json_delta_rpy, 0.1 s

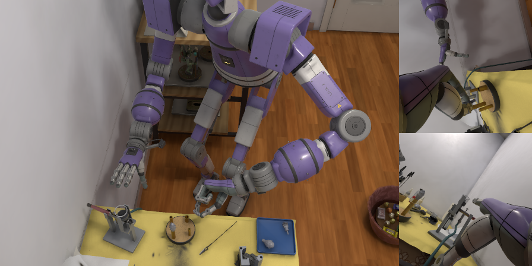R 535 -71 725, 74 31 -60, 55 23 80, 96, tips 46 -30 112, 26 142 99, 5 153 102, -17 145 97. L 497 174 748, 85 -14 -50, 18 98 2, 0, tips 15 -37 123, 16 -56 124, 7 -44 66, -10 -41 59. Base. Camera 1009 491 1827, -55 -34 -76, -53 85 0

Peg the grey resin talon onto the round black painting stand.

{"left": {"position": {"x": 4.5, "y": -8.3, "z": 1.7}, "rotation": {"roll": -1.0, "pitch": -2.3, "yaw": 1.7}}}
